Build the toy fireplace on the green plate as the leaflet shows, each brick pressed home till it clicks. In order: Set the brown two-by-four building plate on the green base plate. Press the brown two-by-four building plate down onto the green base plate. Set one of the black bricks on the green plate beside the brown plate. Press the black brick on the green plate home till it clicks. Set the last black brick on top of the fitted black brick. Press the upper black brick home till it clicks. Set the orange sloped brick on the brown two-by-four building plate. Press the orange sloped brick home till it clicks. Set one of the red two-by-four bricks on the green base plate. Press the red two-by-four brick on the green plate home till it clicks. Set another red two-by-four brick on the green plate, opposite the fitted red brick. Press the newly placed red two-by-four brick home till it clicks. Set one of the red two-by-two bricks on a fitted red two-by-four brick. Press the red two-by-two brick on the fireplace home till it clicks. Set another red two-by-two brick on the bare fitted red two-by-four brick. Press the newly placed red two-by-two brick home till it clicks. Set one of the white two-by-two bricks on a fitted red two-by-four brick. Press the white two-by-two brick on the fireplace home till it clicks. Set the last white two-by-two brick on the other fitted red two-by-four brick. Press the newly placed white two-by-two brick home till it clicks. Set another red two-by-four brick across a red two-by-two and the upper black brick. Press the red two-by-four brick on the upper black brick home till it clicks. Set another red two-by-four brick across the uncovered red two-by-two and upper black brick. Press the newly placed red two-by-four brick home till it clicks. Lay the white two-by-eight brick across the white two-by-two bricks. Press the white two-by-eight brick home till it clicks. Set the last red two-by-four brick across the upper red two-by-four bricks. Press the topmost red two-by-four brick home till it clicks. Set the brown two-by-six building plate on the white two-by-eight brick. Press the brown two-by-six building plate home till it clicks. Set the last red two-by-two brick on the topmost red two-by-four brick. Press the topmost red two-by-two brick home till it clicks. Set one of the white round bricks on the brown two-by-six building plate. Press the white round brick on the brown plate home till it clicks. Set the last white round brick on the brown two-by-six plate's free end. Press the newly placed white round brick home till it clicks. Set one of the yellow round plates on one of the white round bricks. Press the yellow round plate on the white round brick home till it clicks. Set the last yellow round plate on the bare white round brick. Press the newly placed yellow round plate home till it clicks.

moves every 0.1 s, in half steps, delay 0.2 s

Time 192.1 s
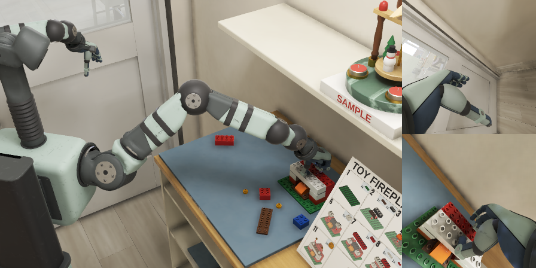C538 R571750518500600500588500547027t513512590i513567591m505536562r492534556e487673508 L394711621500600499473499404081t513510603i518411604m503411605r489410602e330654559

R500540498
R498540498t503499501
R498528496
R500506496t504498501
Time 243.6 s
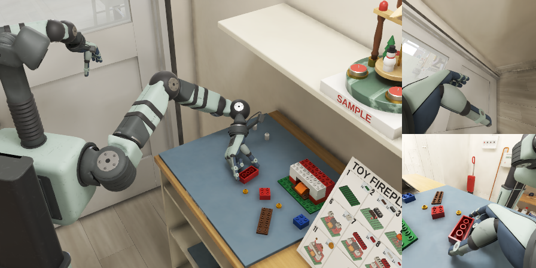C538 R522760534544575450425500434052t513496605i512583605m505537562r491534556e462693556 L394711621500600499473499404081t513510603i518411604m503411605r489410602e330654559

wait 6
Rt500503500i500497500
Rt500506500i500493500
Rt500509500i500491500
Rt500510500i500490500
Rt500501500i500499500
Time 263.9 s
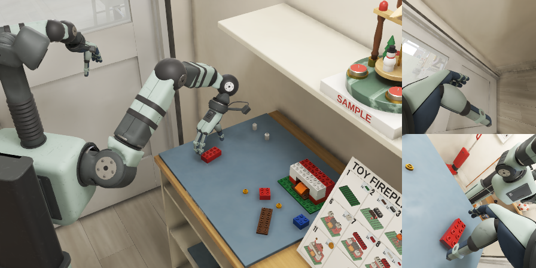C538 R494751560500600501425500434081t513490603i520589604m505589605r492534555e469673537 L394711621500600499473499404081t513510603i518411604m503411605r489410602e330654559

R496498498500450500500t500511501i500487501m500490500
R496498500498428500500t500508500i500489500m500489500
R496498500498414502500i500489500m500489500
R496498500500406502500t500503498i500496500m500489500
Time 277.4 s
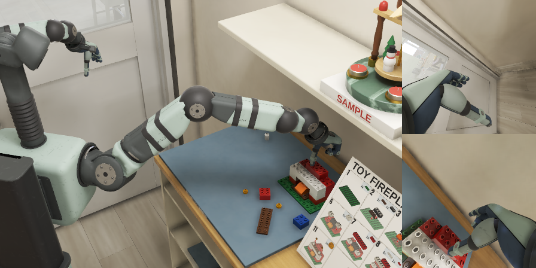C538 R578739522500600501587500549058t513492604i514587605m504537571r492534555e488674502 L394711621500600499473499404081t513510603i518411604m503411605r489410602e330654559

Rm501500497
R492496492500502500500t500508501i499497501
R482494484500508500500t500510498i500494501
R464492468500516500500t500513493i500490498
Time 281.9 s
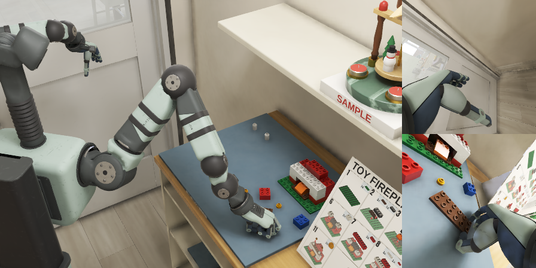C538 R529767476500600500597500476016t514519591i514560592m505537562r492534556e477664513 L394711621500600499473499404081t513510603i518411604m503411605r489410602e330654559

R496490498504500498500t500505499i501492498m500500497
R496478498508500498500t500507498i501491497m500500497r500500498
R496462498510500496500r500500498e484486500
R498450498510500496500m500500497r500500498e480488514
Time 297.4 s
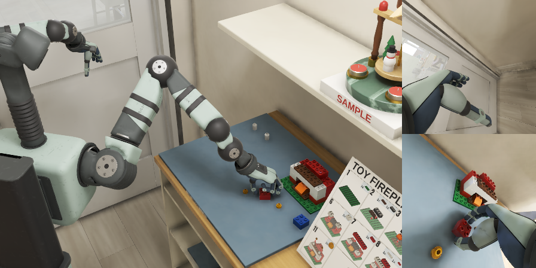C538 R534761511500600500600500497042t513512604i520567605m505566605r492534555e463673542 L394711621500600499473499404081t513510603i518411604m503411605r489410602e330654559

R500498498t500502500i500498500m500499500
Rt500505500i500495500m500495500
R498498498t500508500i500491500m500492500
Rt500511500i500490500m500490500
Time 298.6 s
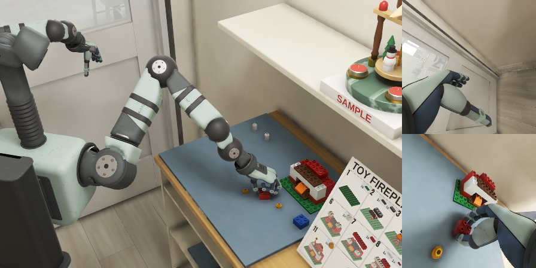C538 R534761511500600500600500497027t513519604i520558605m506559604r492534553e463673542 L394711621500600499473499404081t513510603i518411604m503411605r489410602e330654559

R552416508500478500500r500500498
R578412511500468500500e532478446
R596418515500462500500r500500498e555490434
R604440517500458500500e573504423
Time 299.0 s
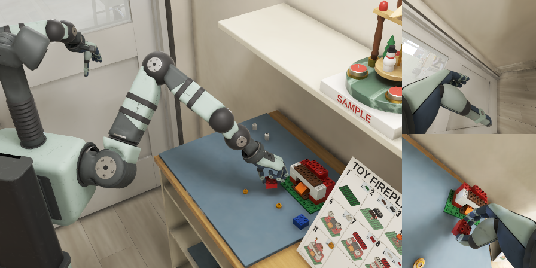C538 R541748513500600500600500506026t513519604i520558606m505558605r492534550e462667536 L394711621500600499473499404081t513510603i518411604m503411605r489410602e330654559

R604464517500458500500
R586490515500464500500r500501499
R566504511500472498500
R536510508500482498500
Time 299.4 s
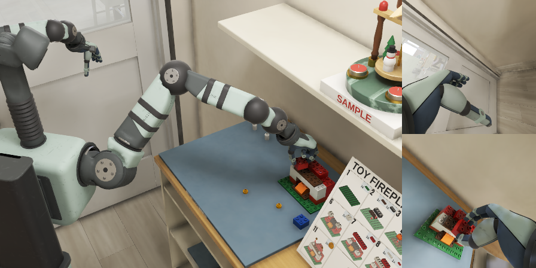C538 R560736516499600500595501532026t513519604i520558606m505558605r492534549e477667520 L394711621500600499473499404081t513510603i518411604m503411605r489410602e330654559

R514510504r500501499
R502504502502498498500
hold
hold
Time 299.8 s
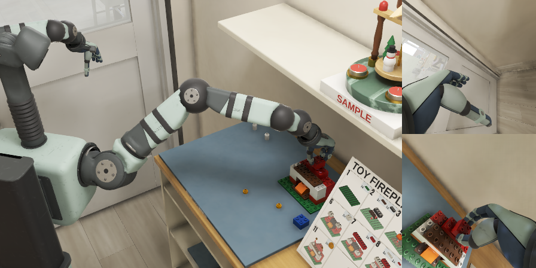C538 R573738518499600500588501548026t513519604i520558606m505558605r492535548e486674511 L394711621500600499473499404081t513510603i518411604m503411605r489410602e330654559

hold
hold
R496500498
R496502500500502500500
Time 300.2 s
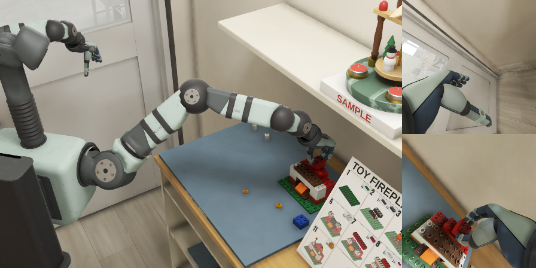C538 R573738518500600501587500549026t513519604i520558606m505558605r492536547e487674511 L394711621500600499473499404081t513510603i518411604m503411605r489410602e330654559

R498504500
R500504498
hold
R500502498
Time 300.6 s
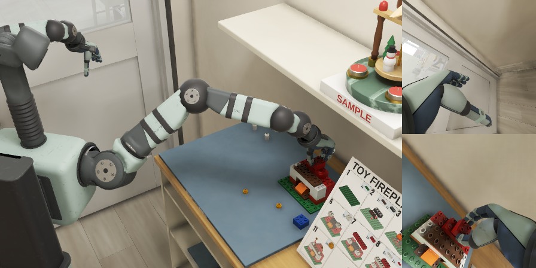C538 R573739518500600501588500548026t513519604i520558606m505558605r492536547e487674512 L394711621500600499473499404081t513510603i518411604m503411605r489410602e330654559

R500504498
R500506498
R500508498
hold
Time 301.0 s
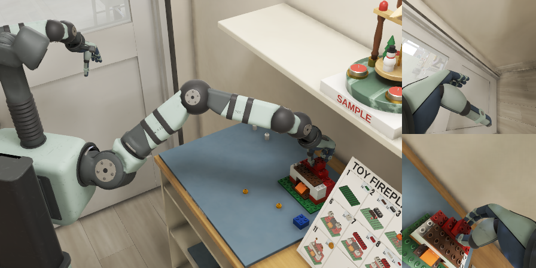C538 R573739518500600501588500548026t513519604i520558606m505558605r492536547e487675511 L394711621500600499473499404081t513510603i518411604m503411605r489410602e330654559

hold
R500506498t501510498i499495499m500496499
R498504498t499500500i500499500m500499500
Rt500499500i500501500m500501500
hold
R498502498t501500500i500502500m500502500
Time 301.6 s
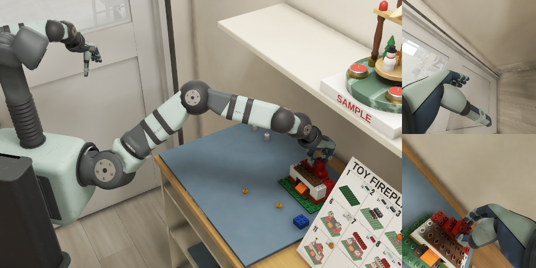C538 R573740518500600501588500548027t513518604i520558606m505558605r492536547e487675511 L394711621500600499473499404081t513510603i518411604m503411605r489410602e330654559

hold
Rt500496500i500505500m500505500
Rt499494500i500507500m500507500r500499504
Rr500498505
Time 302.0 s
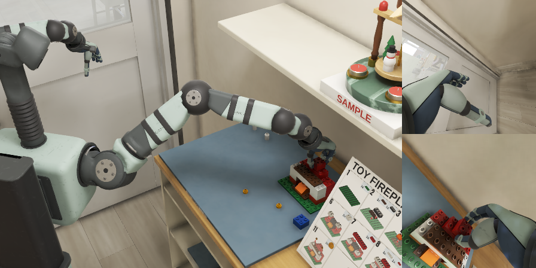C538 R574741518499600501588500548031t513516605i520559606m505560605r492536547e487675511 L394711621500600499473499404081t513510603i518411604m503411605r489410602e330654559

Rt500498500r500499506
Rt500501500r500499505
hold
R496488498
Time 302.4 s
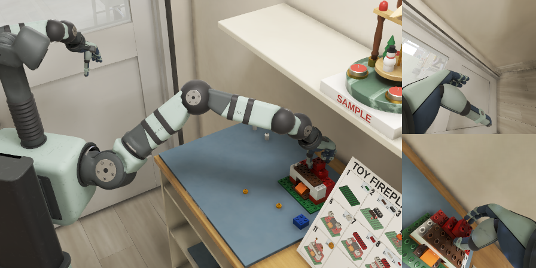C538 R574740518500600501588500548043t513511605i520566606m505566605r492534552e487675511 L394711621500600499473499404081t513510603i518411604m503411605r489410602e330654559

R498474498
R502466502
R512466508
R520480512
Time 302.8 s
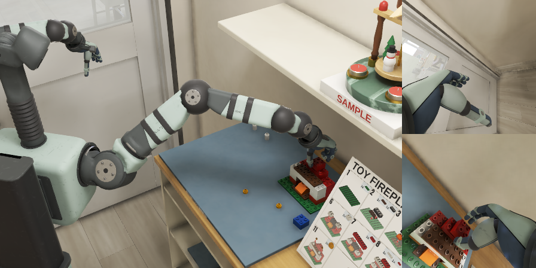C538 R574738518500600501588500548042t513512605i520566606m505567605r492533555e487674511 L394711621500600499473499404081t513510603i518411604m503411605r489410602e330654559

R524500514
R518512510
R506514504
R498514500
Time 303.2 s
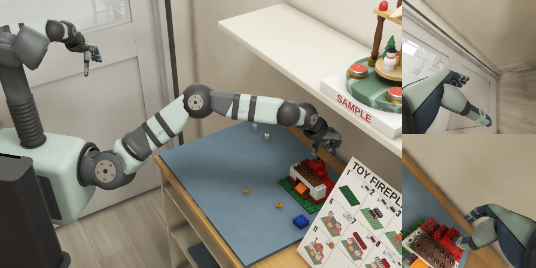C538 R577734520500600501588500548042t513512605i520566606m505567605r492533555e489676508 L394711621500600499473499404081t513510603i518411604m503411605r489410602e330654559

R496520498
R496526498
R498534496
R500538496
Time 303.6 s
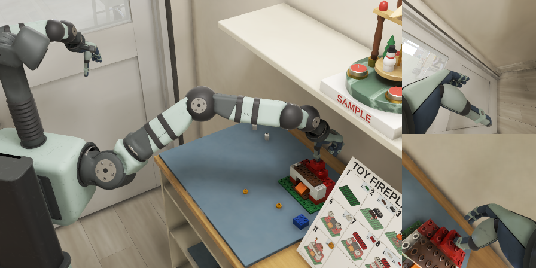C538 R579737522500600501588500548043t512511605i520566606m505567605r492533555e490678508 L394711621500600499473499404081t513510603i518411604m503411605r489410602e330654559

R502540494
R504528494t504498501
R504506494
R504492494t505497501
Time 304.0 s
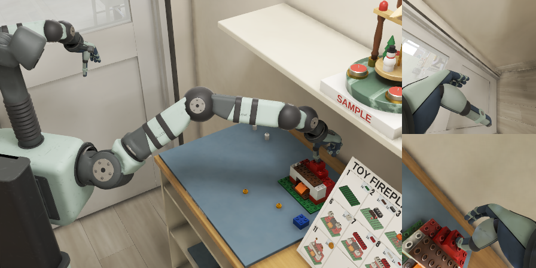C538 R578738522500600500588499548040t510514604i520566606m505567605r492533555e491679509 L393711621500600499473499404081t513510603i518411604m503411605r489410602e330654559

R500484496
R494482496
R492484498t499500500
R494490498500500498500t498501500
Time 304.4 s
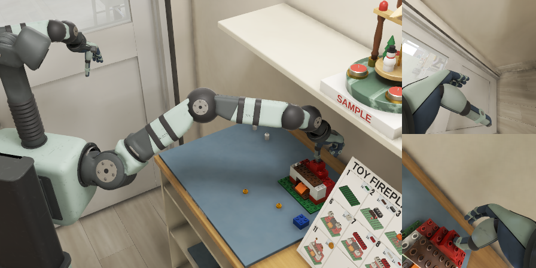C538 R580737522499600501588501548043t514511605i520566606m505567605r492533555e491678508 L395711621500600499473499404081t513510603i518411604m503411605r489410602e330654559

hold
hold
hold
hold
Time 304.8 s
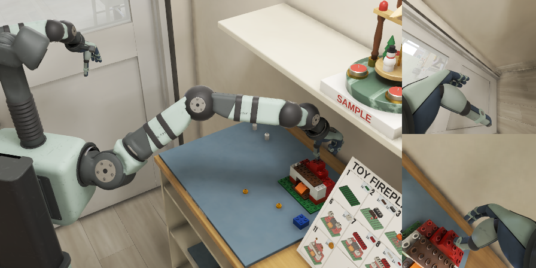C538 R579735521500600501588500547042t513512605i520566606m505567605r492533555e490677508 L394711621500600499473499404081t513510603i518411604m503411605r489410602e330654559

hold
hold
R496496498
hold
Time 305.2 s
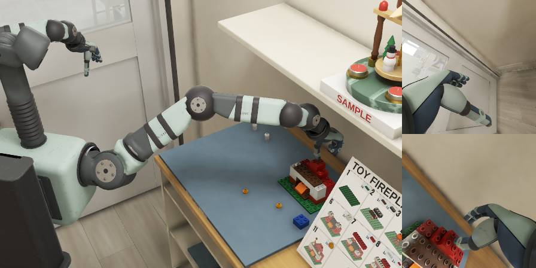C538 R579735521500600501588500547042t513512605i520566606m505567605r492533555e490677508 L394711621500600499473499404081t513510603i518411604m503411605r489410602e330654559

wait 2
Rt500499500i500501500m500499500
Rt500495501i498507501m499492497
Rt500487501i496515501m499476482
Rt500481499i494519498m500472466
Rt500483498i495515497m501481467
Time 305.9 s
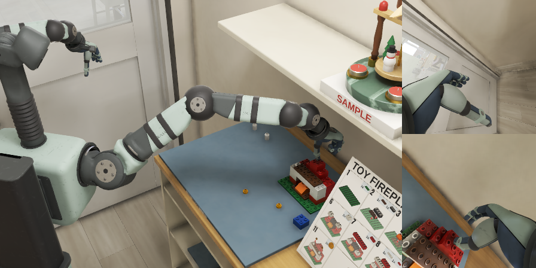C538 R579735521500600501588500548043t513511605i520568606m505565605r492533555e490677508 L394711621500600499473499404081t513510603i518411604m503411605r489410602e330654559

Ri496507498m501492478
Ri498504498m501498489
Rm500499494
hold
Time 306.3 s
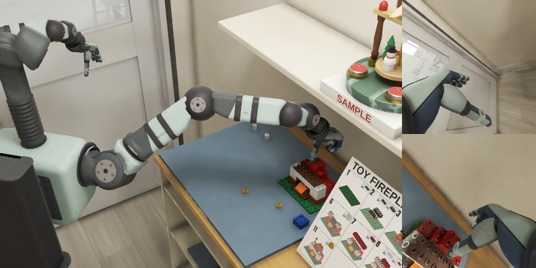C538 R579735521500600501588500548058t513491604i514587605m505537569r492533555e490677508 L394711621500600499473499404081t513510603i518411604m503411605r489410602e330654559

R492498506500502500500t500502501i500492501
R484496518500506500500t500506501i500489496
R472496540500516500500t500509499i500487492
R459500566500526500500t500511495i500489488
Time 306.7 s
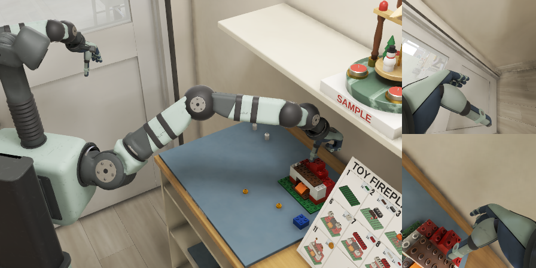C538 R578735522500600501588500547059t513490603i513587604m505536563r492533555e489677508 L394711621500600499473499404081t513510603i518411604m503411605r489410602e330654559

R445508586500532500500t500509494i500490491
R437516597500536500500i501491495e427498609
R435524599500538500500i501490499
R437532601500538500500t500496492i501495500
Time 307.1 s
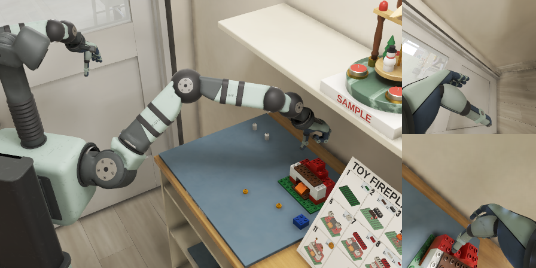C538 R570735535500600501595500531035t514505603i513569593m505536563r492533555e479672525 L394711621500600499473499404081t513510603i518411604m503411605r489410602e330654559

R437536601500538500500t499500488i500496500
R437540601500540500500t500505490
R439540597500538500500t500509493
R443540591500534500500t501510497
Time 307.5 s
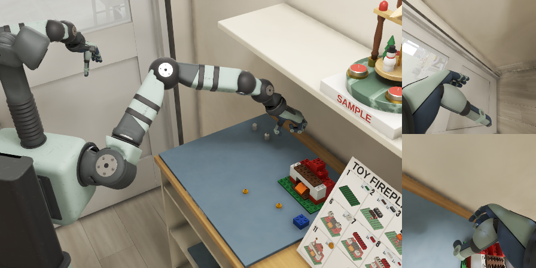C538 R559741555500600501600500506031t513505599i514561592m505536563r492533555e463675544 L394711621500600499473499404081t513510603i518411604m503411605r489410602e330654559

R453536572500528500500t500505500i500497499
R466526548500520500500t501507498i502490496m500500498r500501499
R482512524500510500500t500500499i500501500m500501500r500500501
R492502506t501502500i500503501r500500501
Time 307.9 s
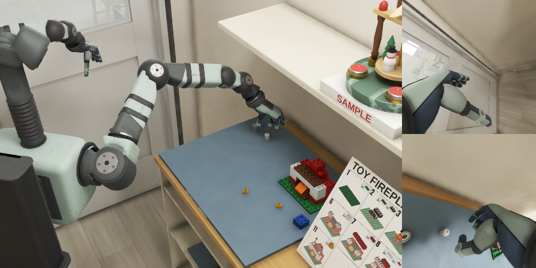C538 R545750577500600500597500477020t513515591i514560592m505536563r492533555e455683554 L394711621500600499473499404081t513510603i518411604m503411605r489410602e330654559

R496500500t500501501i499505502m500500501
hold
Rt500501500
hold
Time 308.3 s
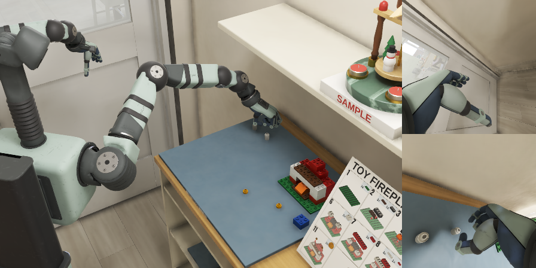C538 R543752581500600500596500472017t514518591i514559592m505537563r492534556e454685556 L394711621500600499473499404081t513510603i518411604m503411605r489410602e330654559

hold
R500498498
hold
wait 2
R498524494
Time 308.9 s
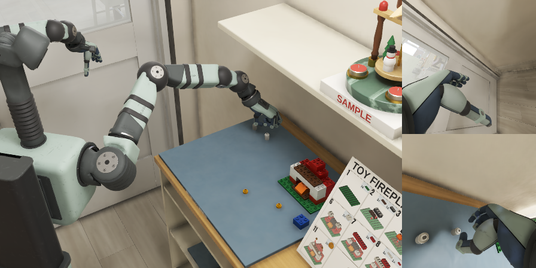C538 R543752581500600500596500472016t514519591i514559592m505536563r492534556e454685556 L394711621500600499473499404081t513510603i518411604m503411605r489410602e330654559

R498550492
R498548494
R498532498
hold
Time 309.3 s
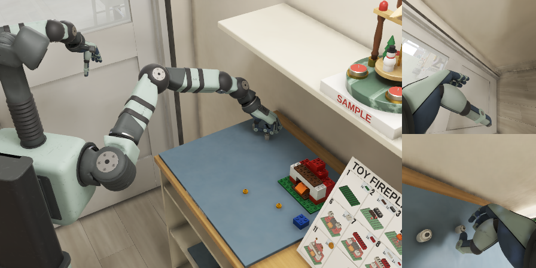C538 R543760580500600500596500472016t514519591i514559592m505536563r492534556e455687557 L394711621500600499473499404081t513510603i518411604m503411605r489410602e330654559

R496502498
hold
hold
Rt500502500i500498500
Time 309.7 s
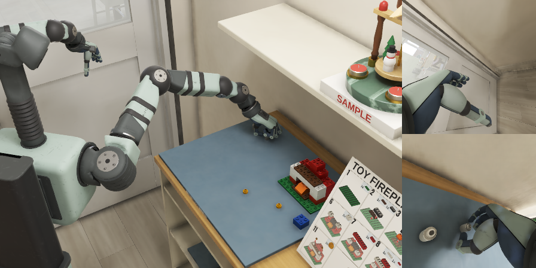C538 R543763580500600500596500472016t514519591i514559592m505536563r492534556e456689557 L394711621500600499473499404081t513510603i518411604m503411605r489410602e330654559

Rt501505500i501495500
hold
Ri501495500
Rt500502500i500495500
Rt500502500i500495500
Rt500502500i500497500
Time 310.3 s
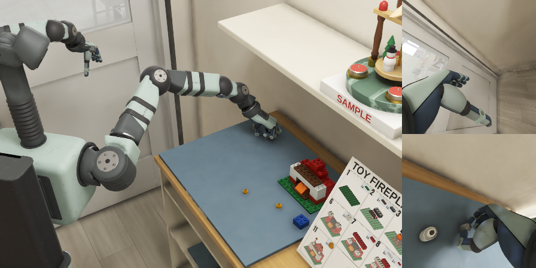C538 R543763580500600500596500472009t515523591i515554592m505536563r492534556e455690557 L394711621500600499473499404081t513510603i518411604m503411605r489410602e330654559

Rt500503500i500499500
Rt500500499i500498499m500500499r500500499
Rt500501498i501496498m500500498r500500498
Rm500500497r500500497
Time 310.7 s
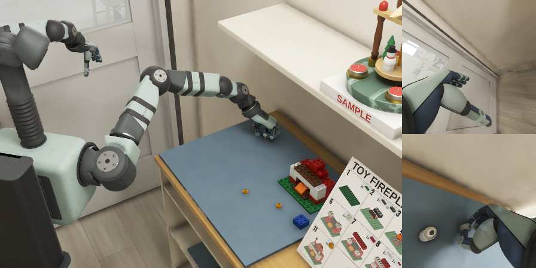C538 R543763580500600500596500472006t515525591i515551592m505536563r492534556e455690557 L394711621500600499473499404081t513510603i518411604m503411605r489410602e330654559

Rt501503499i501496499m500500497
R498496498m500500497r500500498
R498488498m500500497r500500498
R498478496500502500500t500503499r500500498
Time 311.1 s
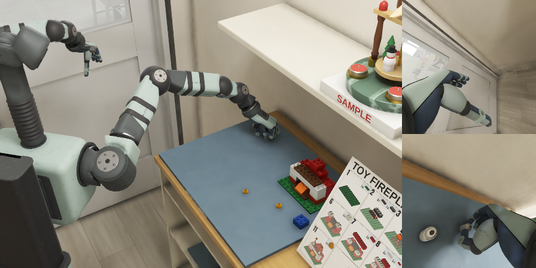C538 R543763580500600500596500472005t515525590i515550592m505536560r492534553e455690557 L394711621500600499473499404081t513510603i518411604m503411605r489410602e330654559

R502466486500510498500i500497498m500501498
R506454470500524498500
R513444442500546500500r500501499
R521438414500564500500
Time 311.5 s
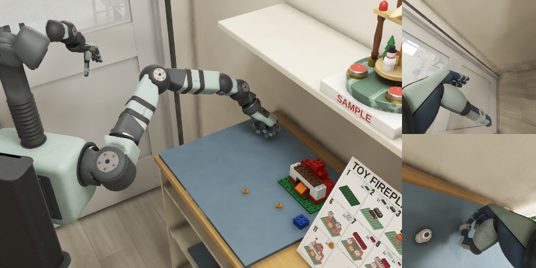C538 R544759579500600500595500469005t515525590i515550592m505537557r492534551e455688557 L394711621500600499473499404081t513510603i518411604m503411605r489410602e330654559

R527438398500576500500
R527442390500584498500
R527450388500586498500
R527458388500586498500
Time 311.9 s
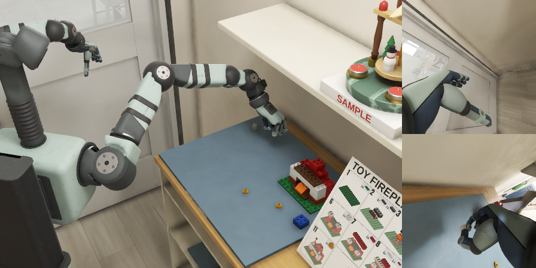C538 R548746562500600501572501431005t515525590i515550592m505537556r492535550e461682551 L394711621500600499473499404081t513510603i518411604m503411605r489410602e330654559

R529474388500586500500
R527490392498584500500
R521508406498572500500
R513520430500552500500
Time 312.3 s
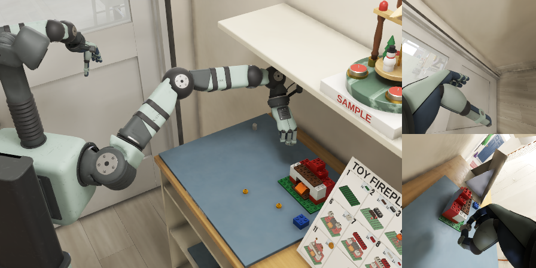C538 R555738538500600501515501401005t515525590i515550592m505537556r492535550e476684541 L394711621500600499473499404081t513510603i518411604m503411605r489410602e330654559

R506526458500530500500
R500524482500514500500
R496514496
R496504498
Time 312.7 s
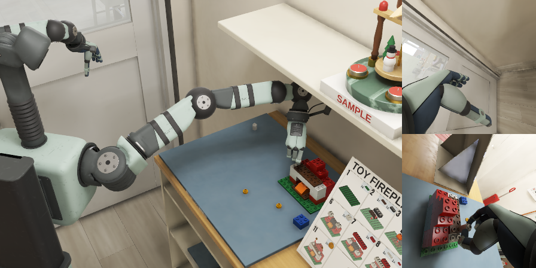C538 R559741523500600501475501403005t515525590i515550592m505537556r492535550e489694532 L394711621500600499473499404081t513510603i518411604m503411605r489410602e330654559

hold
hold
R496498498
R494498500
